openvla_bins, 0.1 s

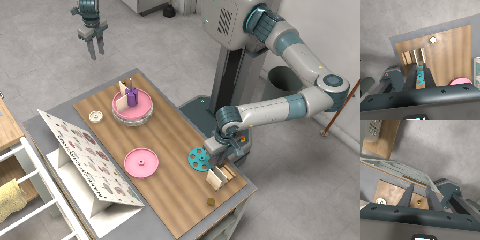R -378 -301 1515, -6 61 79, 59 -62 52, 40. L 133 157 1218, -7 61 79, -83 40 -38, 20. Base. Camera 1175, 6 -61 -79

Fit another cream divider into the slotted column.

128 128 128 128 128 128 80 132 130 127 128 126 126 40 128 128 128
